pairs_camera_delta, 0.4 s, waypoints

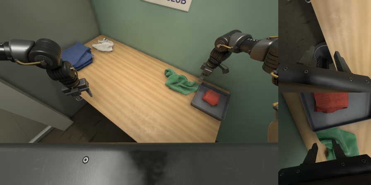R 456 -107 741, 0 54 84, -59 68 -44, 43. L -318 23 592, 1 54 84, 94 -30 19, 59. Base. Head 0 57. Camera 1518, 0 -54 -84

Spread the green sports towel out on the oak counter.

R: position x=+2 y=+4 z=+10 rotation rx=+0.1 ry=+0.1 rz=+0.0 | L: position x=+0 y=+0 z=+0 | base forward=+0 left=+0 turn_left=+0.0
